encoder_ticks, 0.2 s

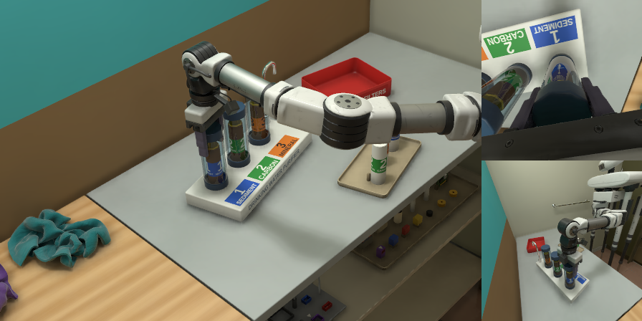R joints -63 98 88 60 84 95 167, 794 348 1012, 1 0 -100, -26 96 0, 58. Torso joints 667. Base. Camera -279 1194 1949, 61 -53 -59, -70 -71 -8
1336,3160,3050,2731,3006,3131,3945,58,667,0,0,2048

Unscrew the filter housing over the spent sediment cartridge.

1336,3160,3050,2732,3006,3130,3922,48,667,0,0,2048
